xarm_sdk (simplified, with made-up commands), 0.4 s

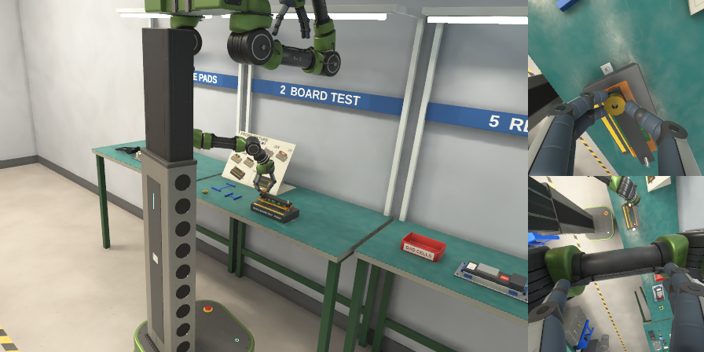R 265 -213 1620, 0 0 -100, 100 0 0, 126, tips 0 -75 146, 12 74 147, -12 74 147. L 408 52 902, 1 0 -100, 95 -32 1, 21, tips 0 20 145, 12 -19 147, -12 -18 146. Base. Camera -719 -1320 1572, 60 73 -32, 79 -61 6
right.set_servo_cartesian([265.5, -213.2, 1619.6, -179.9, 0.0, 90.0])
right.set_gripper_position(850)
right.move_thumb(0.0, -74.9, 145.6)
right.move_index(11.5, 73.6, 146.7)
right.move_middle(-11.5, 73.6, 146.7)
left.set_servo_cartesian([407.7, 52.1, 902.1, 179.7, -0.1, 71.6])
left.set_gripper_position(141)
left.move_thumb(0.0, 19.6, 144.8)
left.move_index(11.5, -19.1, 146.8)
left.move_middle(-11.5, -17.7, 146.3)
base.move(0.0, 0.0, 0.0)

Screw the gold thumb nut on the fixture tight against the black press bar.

right.set_servo_cartesian([266.0, -213.0, 1619.5, -179.9, 0.0, 90.0])
left.set_servo_cartesian([407.8, 53.2, 902.5, 180.4, -0.1, 93.0])
left.set_gripper_position(148)
left.move_thumb(0.0, 20.9, 144.8)
left.move_index(11.5, -21.0, 146.5)
left.move_middle(-11.5, -18.8, 146.3)
base.move(-0.2, 0.2, 0.0)
